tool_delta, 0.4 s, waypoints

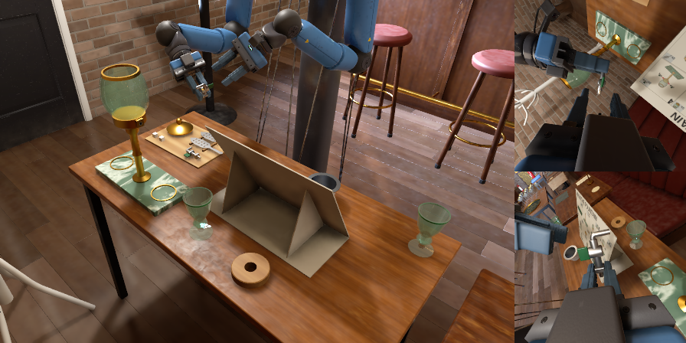R -150 499 1058, 51 57 -64, -85 22 -48, 17. L -92 431 1040, -80 58 -16, 55 59 -59, 42. Base. Camera 1551, 1 59 80, 100 -2 0

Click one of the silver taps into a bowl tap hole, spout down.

R506498500502500495491 L502502505501500505500 B500500500
